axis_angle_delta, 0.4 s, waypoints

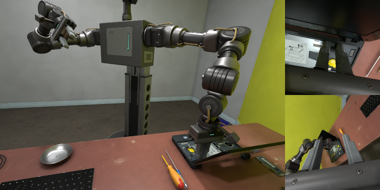R 499 53 416, 33 82 -46, 30 -56 -77, 40. L 372 605 29, 0 0 -100, 70 -71 0, 13. Camera 835 606 389, -82 -48 -32, -52 85 5

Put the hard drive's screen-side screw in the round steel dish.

right position: 0.0 0.0 0.0
left position: 0.0 -0.1 0.0; gripper: 0.0
